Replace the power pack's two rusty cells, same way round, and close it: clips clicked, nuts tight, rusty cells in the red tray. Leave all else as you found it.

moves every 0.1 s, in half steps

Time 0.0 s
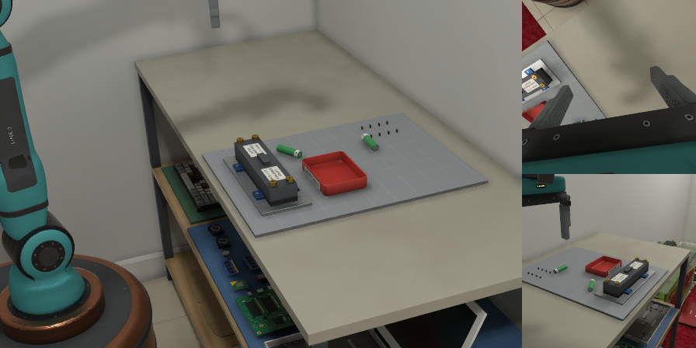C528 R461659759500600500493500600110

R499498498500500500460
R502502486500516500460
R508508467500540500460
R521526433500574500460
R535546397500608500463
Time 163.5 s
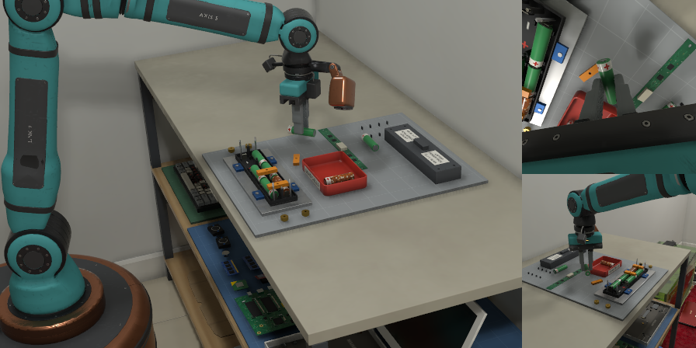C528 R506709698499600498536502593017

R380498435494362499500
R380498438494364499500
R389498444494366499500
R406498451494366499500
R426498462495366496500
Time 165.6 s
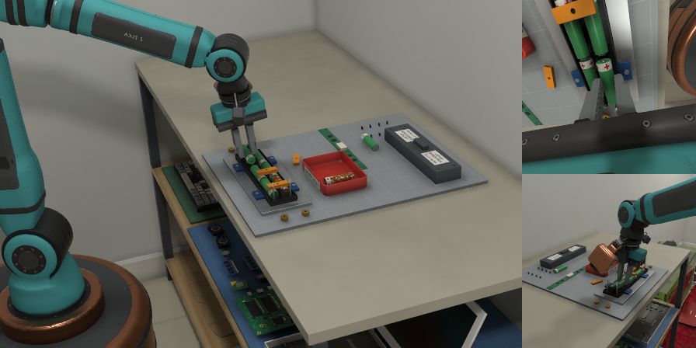C528 R478714684509599509406511469017

R502516496
R500514497497500500500
R500514500489500495500
R500514500484500494500
R500512503487500495500
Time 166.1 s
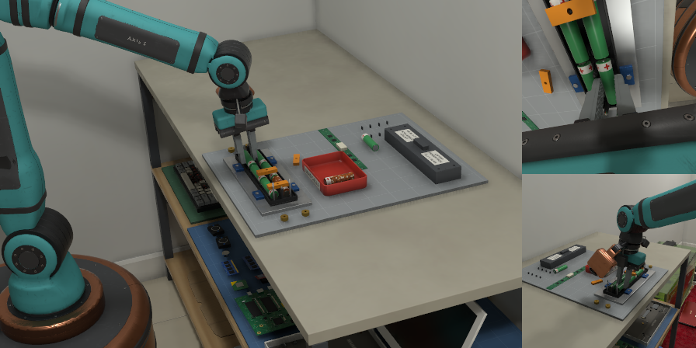C528 R478717684509599507406511468017

R498506501
hold
R500500500499500498500
hold
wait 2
R497500500499500498510
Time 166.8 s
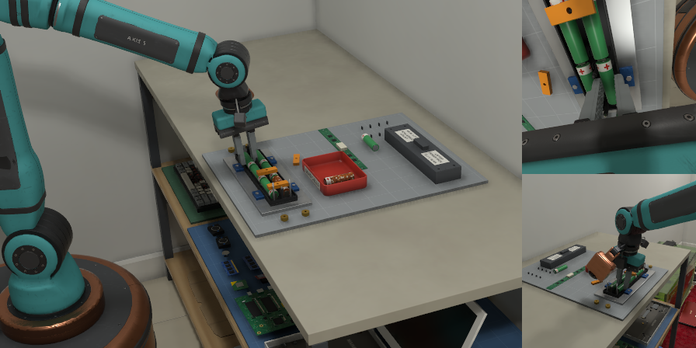C528 R478718684510599504406511468017

R496496498499500498503
R496484498
R494474499
R492460499
R497456500500502500503
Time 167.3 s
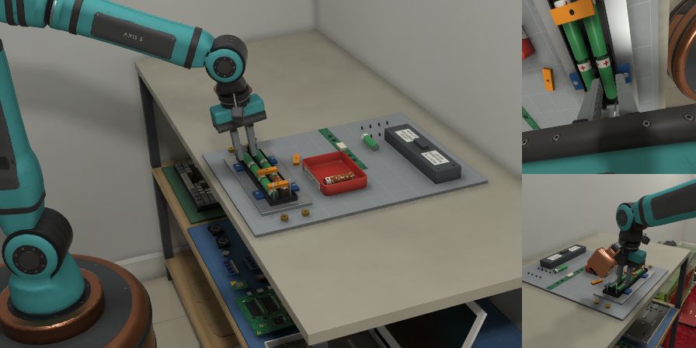C528 R477714683511599503406511468021

R516468506500508503500
R544482513499518506500
R582494525500534510500
R613504535498546514500
R625518538498552514500
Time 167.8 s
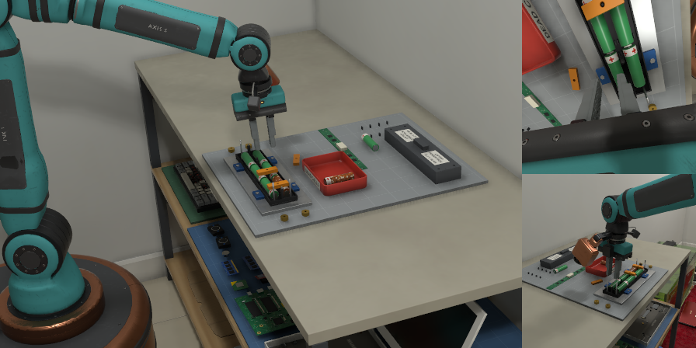C528 R488711686507600502402507483023

R616536535498548514500
R583548527499534508500
R549552517501520504500
R522546507
R507536503502504499500
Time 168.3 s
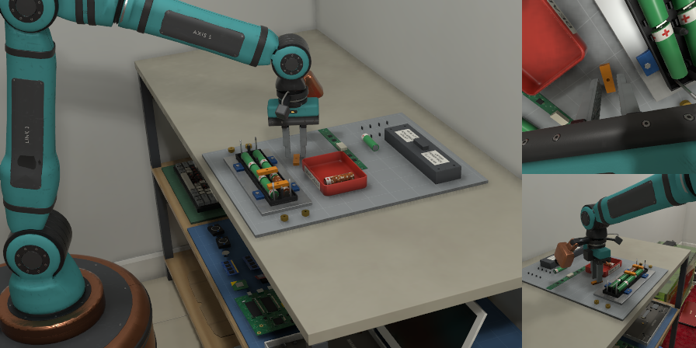C528 R505721691500600500400500506023

hold
R498510501
R497502500500500500500
hold
hold
hold
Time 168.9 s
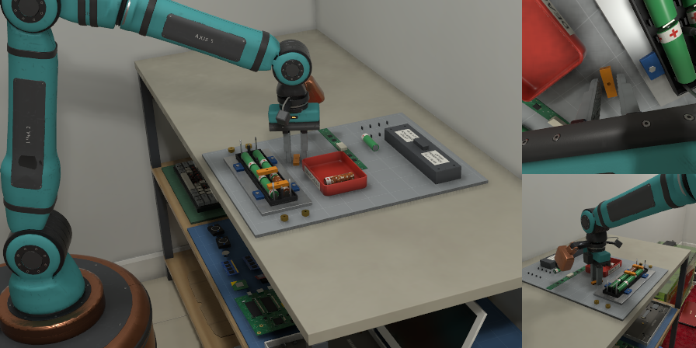C528 R505723691500600500400500506023

R498498501500500500477
hold
hold
hold
R497490500
R497476500
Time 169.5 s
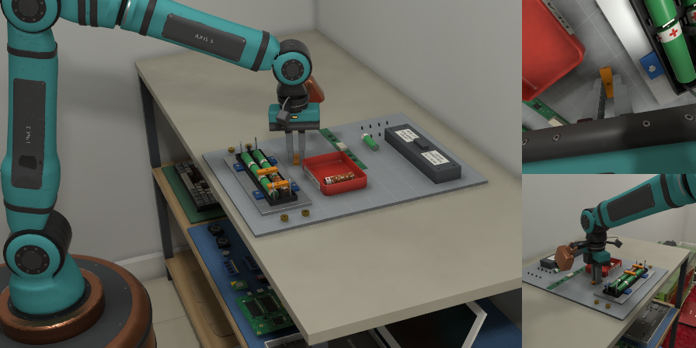C528 R505723691500600500400500506013

R488454494500514500500
R470434485500538500500
R443430472500570500500
R413444457500600500500
R398464450499622498500
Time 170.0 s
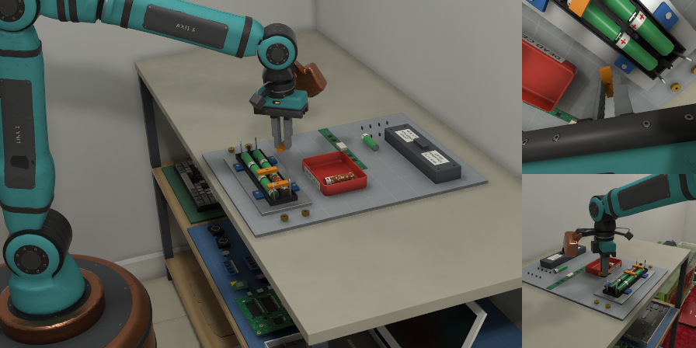C528 R495712687500600501410500544013

R400484453498634501500
R425498463498626501500
R453508479498604501500
R477512489498572501500
R490508497499540498500
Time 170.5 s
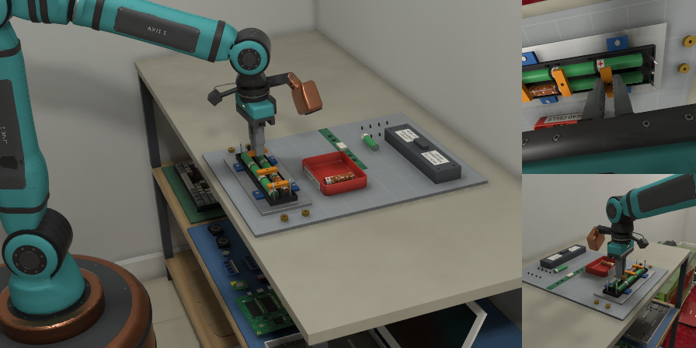C528 R484712681500600500461500592013

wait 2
R497498500
R497498500500500500500
hold
R500500500
R500504500
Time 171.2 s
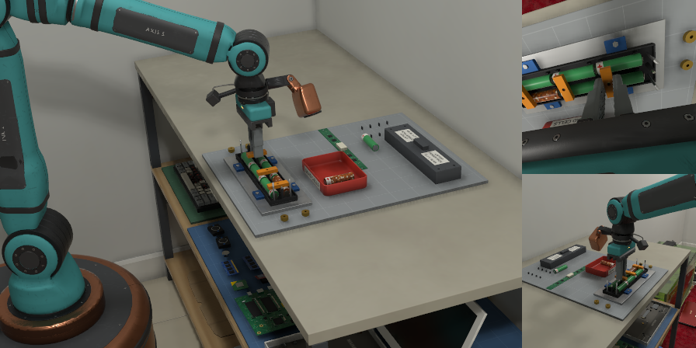C528 R483712681500600500468500595013

R500510500
R497516500
R497518500
R497520500
R498518501
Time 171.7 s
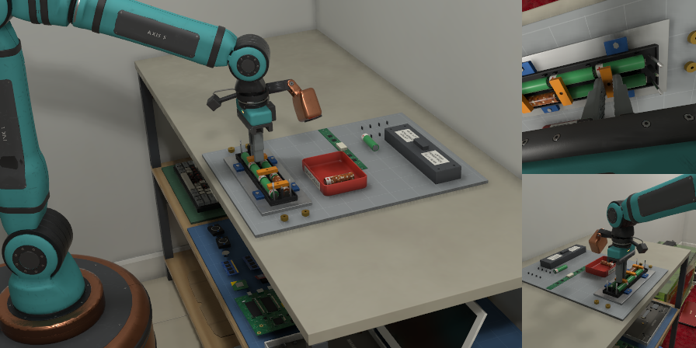C528 R483715681500600500468500595013

R498522501
R498524501
hold
hold
R499512498
R499504498
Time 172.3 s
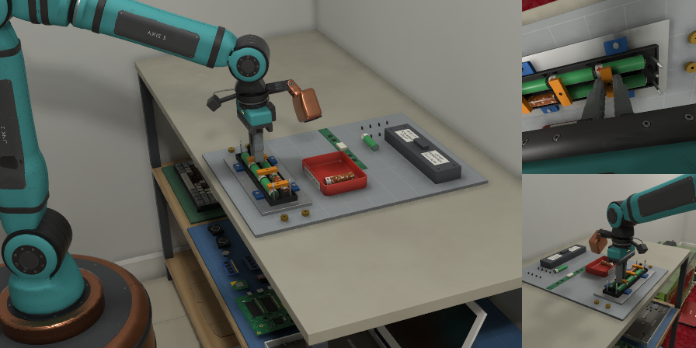C528 R483715681500600500468500595013

R499498498
R497494500
R497492500
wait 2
R499492498500500500510
R499492498500500500507
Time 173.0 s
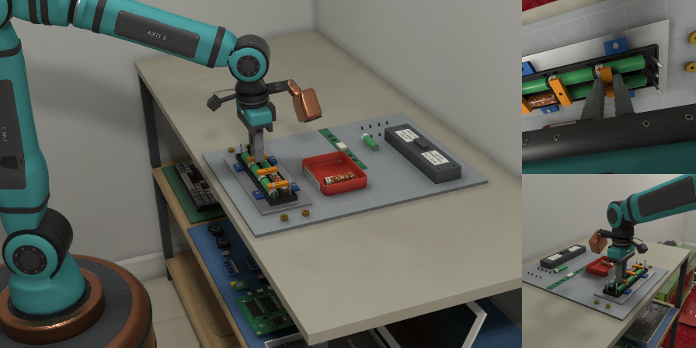C528 R483715681500600500468500595021

hold
R498496501
R498496501
R498484501
R499470496
R507462478
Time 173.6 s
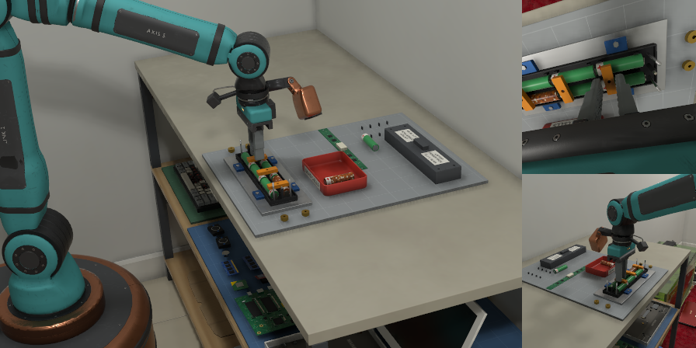C528 R483713681500600500468500595020

R514464454
R526476420
R537486390
R543494371
R544500368
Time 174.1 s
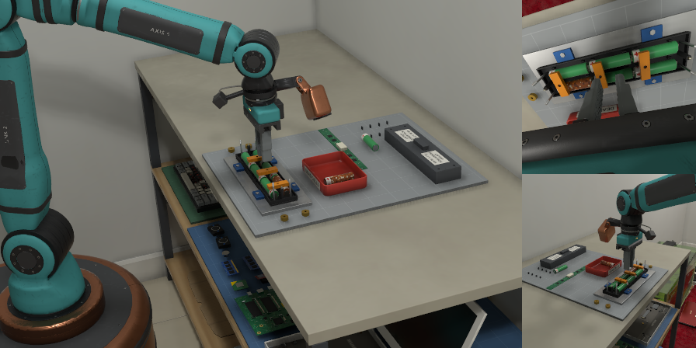C528 R489708665500600501468499595020

R538508387
R527518414
R515528448
R506532474
R501530492
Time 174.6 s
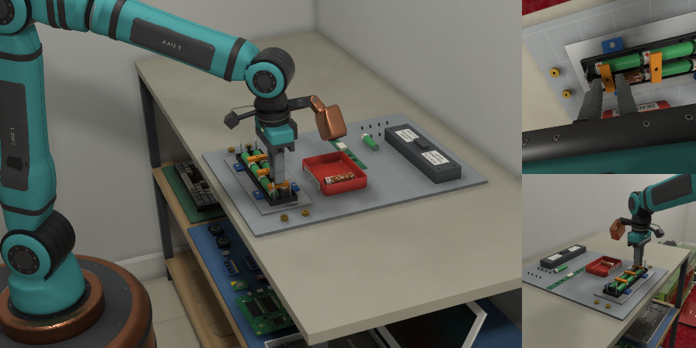C528 R494712648500600501468499595020

R499526498
R498518501
R498510501
hold
hold
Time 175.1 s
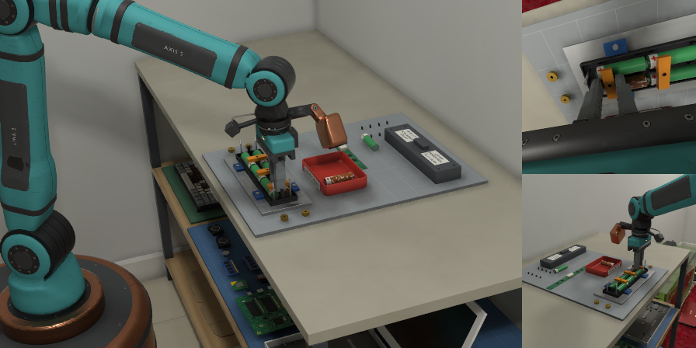C528 R494716648500600500468500595020

R498500501500500500480
hold
hold
hold
R500500500496500498500
R500498500490500497500
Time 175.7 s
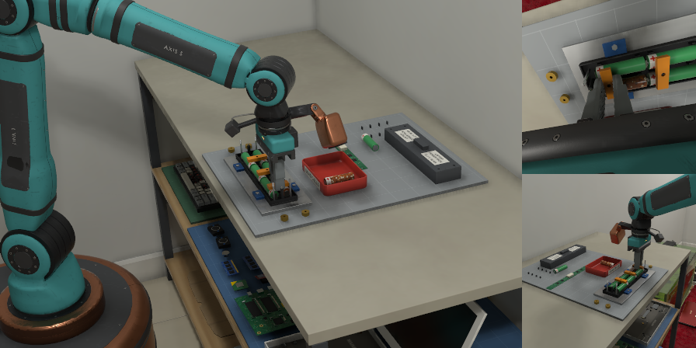C528 R494716648500600500468501595013

R500498500484500494500
R500496500480500492500
R500494500480500492500
R498494501
R497492500496500498500
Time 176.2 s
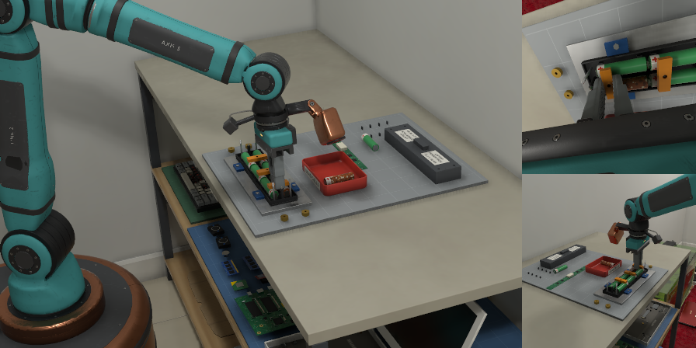C528 R494715648504599489468512594013

R497482500506500501500
R497478500510500503500
hold
hold
hold
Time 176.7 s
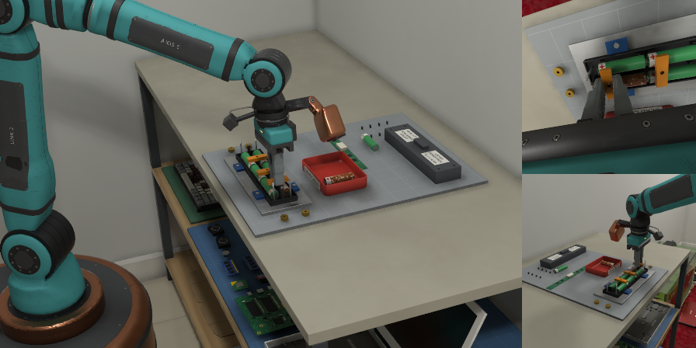C528 R494713648502600493468508595013

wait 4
R500498503
hold
hold
R497482502
R500466503500498500500
R509454499503488500500
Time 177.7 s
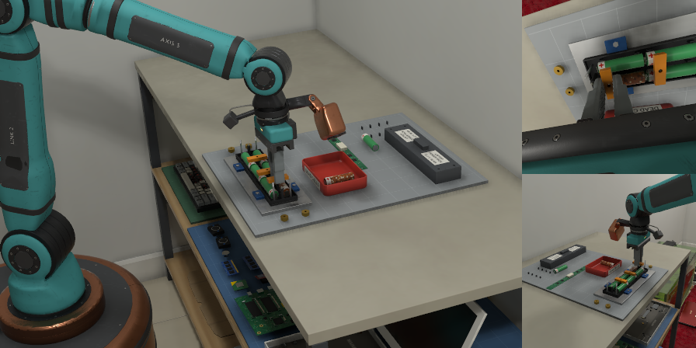C528 R494711648503600493468508594013

R526456491503474500500
R557474474505448504500
R584498460505424504500
R606530449506406505500
R612558447506402505500
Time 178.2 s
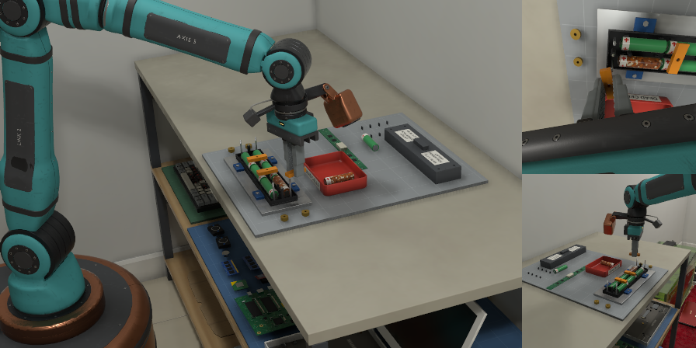C528 R506708643502600497436504577013

R594576456506418505500
R566580468503440505500
R534564483501464502500
R514544492
R502524499
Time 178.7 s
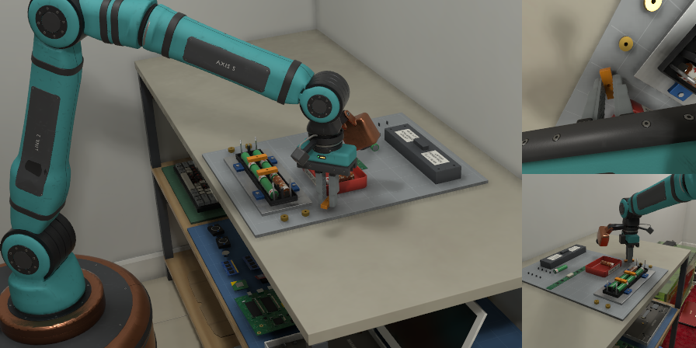C528 R519722636500600500410500545013

hold
hold
hold
R498498501500500500510
hold
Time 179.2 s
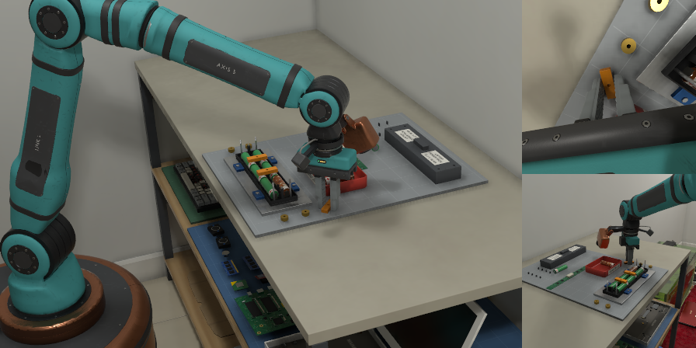C528 R519723636500600500410500544022

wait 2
R498494501
R498484501
R498466504
R490438510501490502500
R475414520502476503497
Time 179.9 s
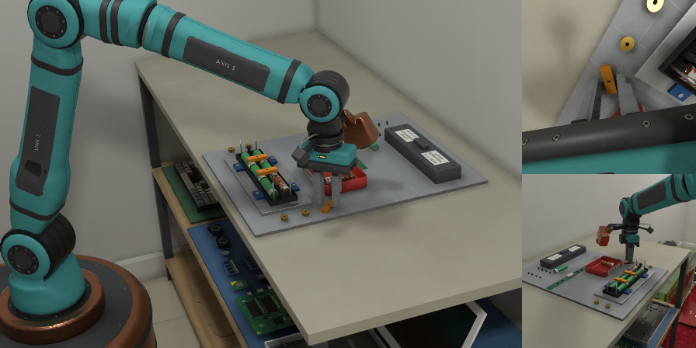C528 R519719636500600500410500543023

R449410539502450506500
R424422559503428510500
R406462574502410513500
R399498579500404514500
R410526566499416513500
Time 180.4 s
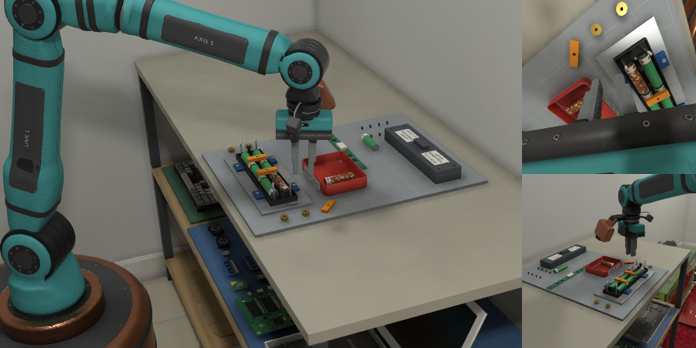C528 R505707647494600500400494497020

R430534550498436511500
R456528528500462507500
hold
hold
R497500502500498500500
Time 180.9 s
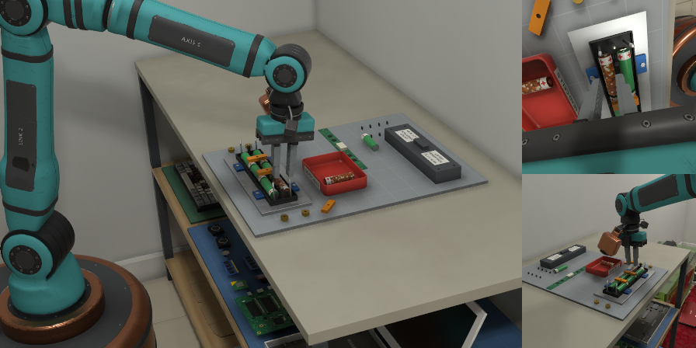C528 R497712654489599497406489469020

hold
hold
R498502501
R497508502
R496518501
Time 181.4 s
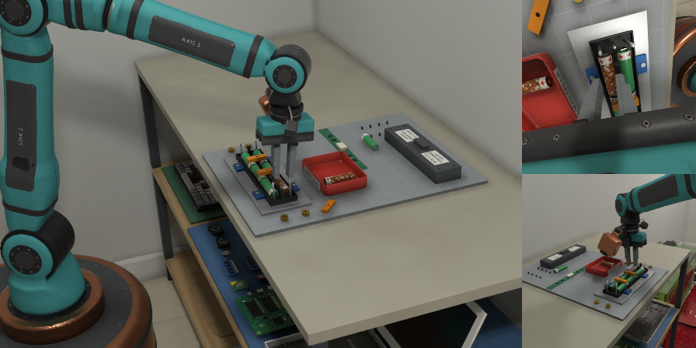C528 R497713654489599497406489468020

R494526499
R494526499
R496522501
hold
hold
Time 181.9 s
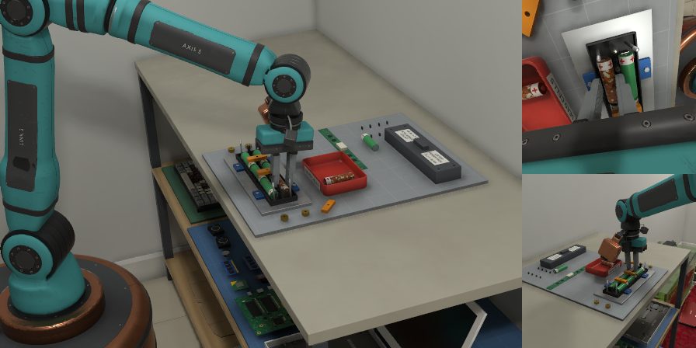C528 R496718654489599496406489468020

hold
hold
R497500500500500500495
hold
R498500501500500500495
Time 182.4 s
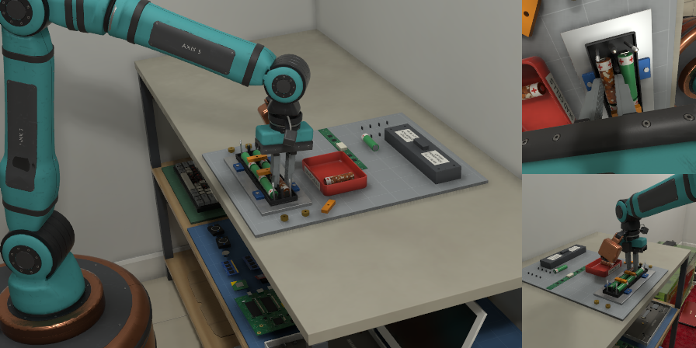C528 R496718654489599496406489468017

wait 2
R500494500
R501484502
R504464502
R505444504500502500500
R514442512500516497500
R528454522500536497500
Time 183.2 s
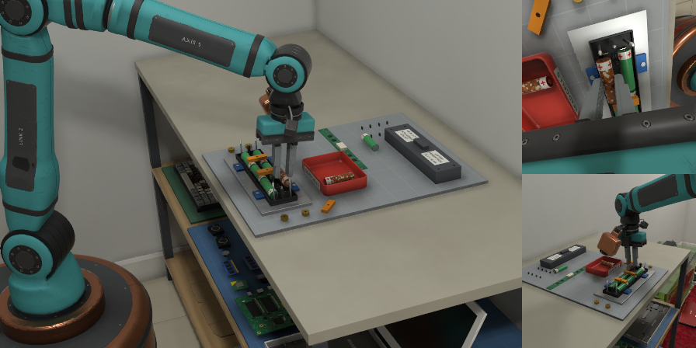C528 R497711654489599497405489470017

R555474542501568494500
R581488563500600493500
R598496580499620491500
R605498585497630490500
R590496576496634491500
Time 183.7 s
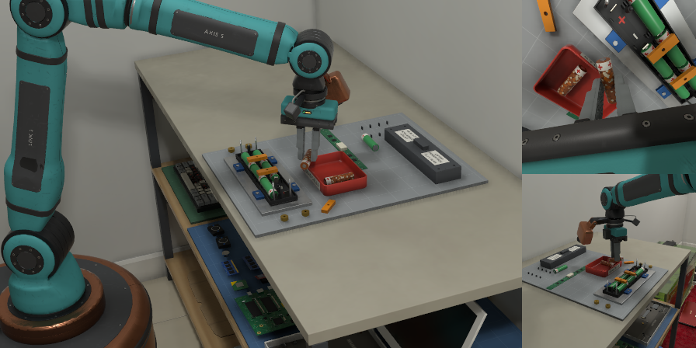C528 R512708665493600502406493533017

R572496559495636489500
R544502538494626492500
R521512519494608492500
R506532508495576496500
R500552503496544498500
